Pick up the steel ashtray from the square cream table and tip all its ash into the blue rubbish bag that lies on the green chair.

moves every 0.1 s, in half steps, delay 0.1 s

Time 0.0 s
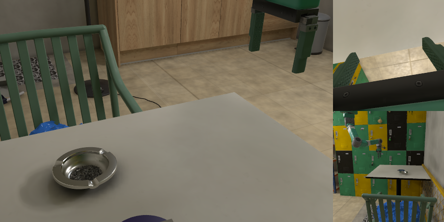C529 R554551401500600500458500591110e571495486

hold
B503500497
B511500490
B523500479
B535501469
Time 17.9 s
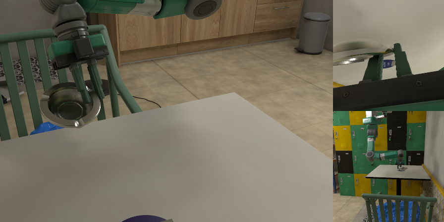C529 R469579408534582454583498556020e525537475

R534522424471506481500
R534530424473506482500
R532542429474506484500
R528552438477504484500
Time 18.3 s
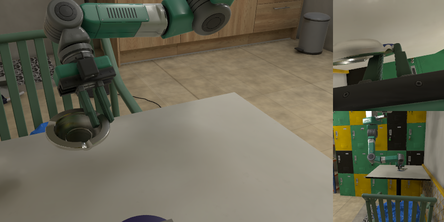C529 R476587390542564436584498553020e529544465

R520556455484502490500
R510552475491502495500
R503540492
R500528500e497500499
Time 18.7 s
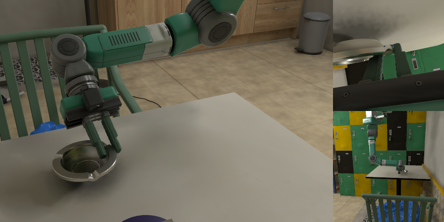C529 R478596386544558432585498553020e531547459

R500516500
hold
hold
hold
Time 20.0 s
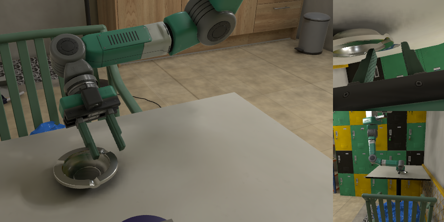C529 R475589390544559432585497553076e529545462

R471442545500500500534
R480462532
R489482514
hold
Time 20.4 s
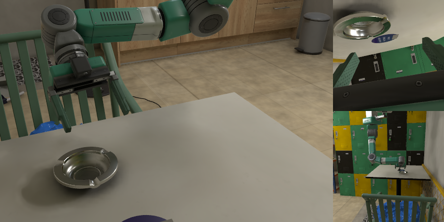C529 R471580397544559432585497552110e526542466

hold
hold
hold
hold
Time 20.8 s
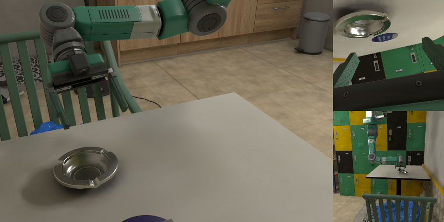C529 R471580396544559432585497553110e526542466

hold
hold
hold
hold
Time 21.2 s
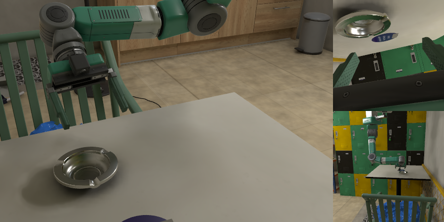C529 R471580396544559432585497553110e526542466

hold
hold
hold
hold
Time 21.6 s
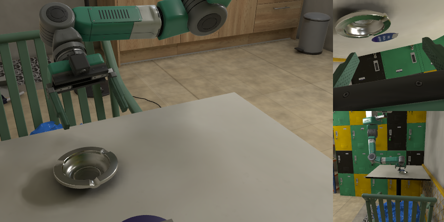C529 R471580396544559432585497553110e526542466

done
